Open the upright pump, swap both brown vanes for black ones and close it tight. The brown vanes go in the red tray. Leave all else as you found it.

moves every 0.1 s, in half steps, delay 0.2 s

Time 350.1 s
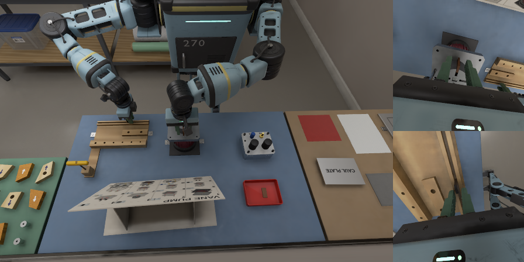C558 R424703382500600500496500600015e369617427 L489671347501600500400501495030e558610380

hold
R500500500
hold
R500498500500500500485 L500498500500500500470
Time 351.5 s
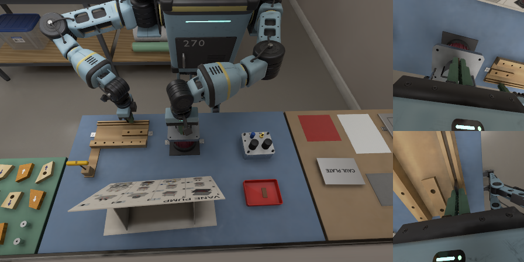C558 R424701382500600500496500600004e369617427 L488669347500600500400500495004e558609380

R515430492500524500500 L502440498
R520412489500532500500 L509440495500496500500
R522396487500536500500e504472488 L528458484500484500500
R526390487500540500500e509468479 L552480471500472500500
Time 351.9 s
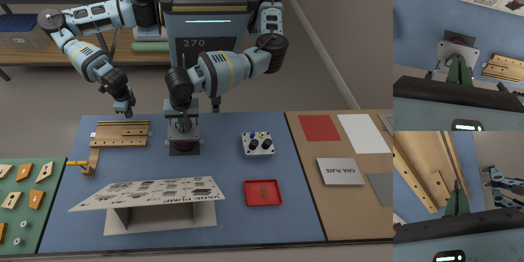C558 R426688381500600500509500600004e368614429 L489657347500600500400500495004e558603380

R535392483502544500500e513466465 L581500454500460500500
R546400476502548498500 L600510445500450500500
R563418466500552500500 L611516438500444500500
R581440456500556500500 L614514437498442500500
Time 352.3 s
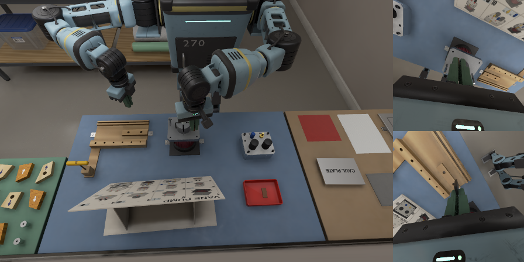C558 R432665378500600500539500592004e369608425 L502653340500600500404500471004e566600380

R594468448500558500500 L616516435498440500500
R600486445500558498500 L616516435498440500500
R603498443500556498500e583476410 L614522437498442502500
R605500444498556500500 L609532438495444503500
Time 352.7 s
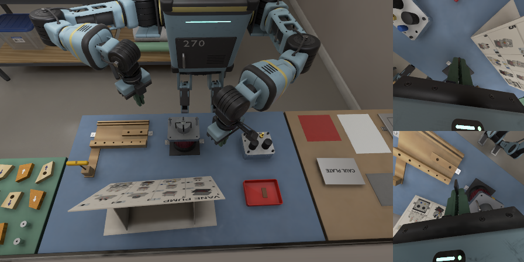C558 R453654367500600501576500565004e384600401 L529657324500600500429500429004e583603380

R605500444498556500500 L603550439489446507500
R602502445498554498500 L597568442481450507500
R592500450498548498500 L588580445475456509500
R579502456498542500500e580490460 L580586448471460508500
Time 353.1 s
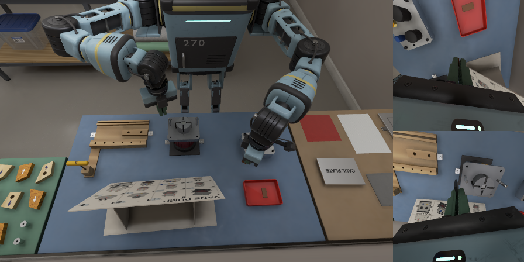C558 R473654356500600501594500533004e399597388 L549665313497600494459494409004e591606381

R557514469498532500500 L569584455473464506500
R537526481498520500500 L560574460475468505500
R515534490500508500500 L542556469480478501500
R503530496 L527534481486486500500
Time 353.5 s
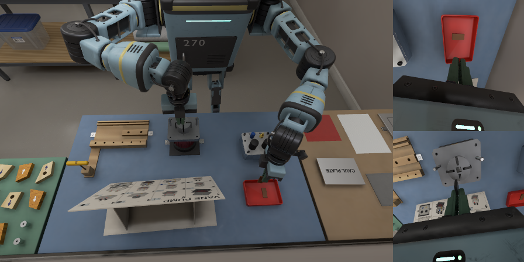C558 R489657348500600500600500505004e418596378 L568685301497596472491472404004e603618385

R498520500500500498500 L513516492
L506508497498496500500
hold
R500502500
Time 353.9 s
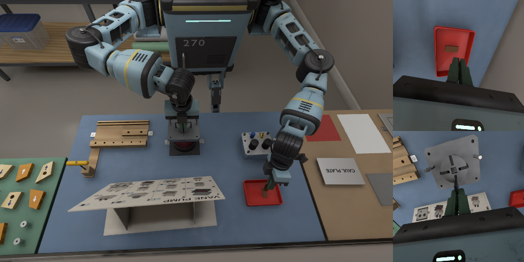C558 R489661347500600500600500504004e418599378 L572690299499594466497466406004e604621385

hold
hold
L489514494
R500502500500498502500 L478528487
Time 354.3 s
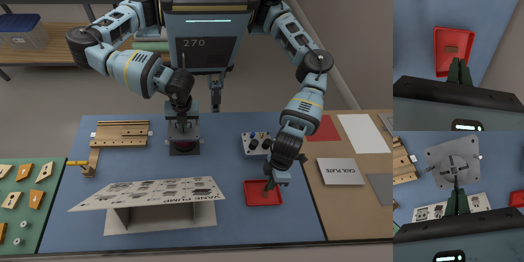C558 R489662347501600500600499504004e418599378 L572690299500594466498466406004e604621385

L474544484500502502500
L478550483
L487546490498500500500
L495532495
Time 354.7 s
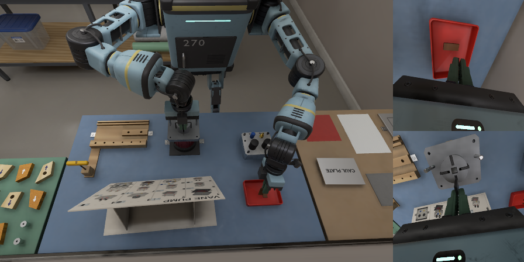C558 R489662347500600500600500505004e419599378 L568697296498594466497466406004e598624384

L500518498
hold
hold
hold
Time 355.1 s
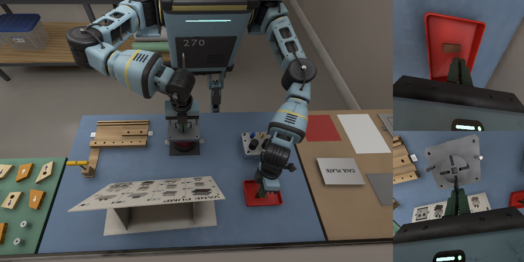C558 R489662348500600500600500505004e419599378 L567702295499594465498465406004e593629383

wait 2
R500502498
hold
R501504496
R501506496
